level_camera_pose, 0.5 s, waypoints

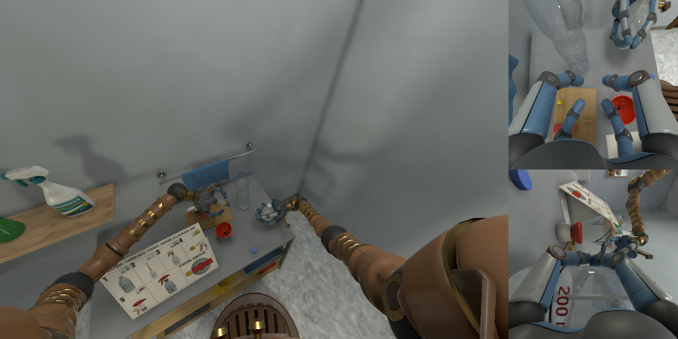R 20 904 470, -95 -1 -30, -20 -71 67, 4, tips 0 -18 174, 5 -4 173, -4 6 173, -20 2 171. L -176 836 508, 57 78 26, 79 -45 -42, 55, tips 0 37 179, 37 0 179, 0 -38 179, -38 0 179. Base. Camera 1037, 0 74 68, 100 0 0
R505726368405499470480429567004t500500500i500500500m500500500r500500500 L456709377557578526579455458055t500500500i500500500m500500500r500500500 B500500500

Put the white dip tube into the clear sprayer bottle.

R505726368405499470479429567000t500510495i482504488m505481487r511499495 L432717382527596512590480462055
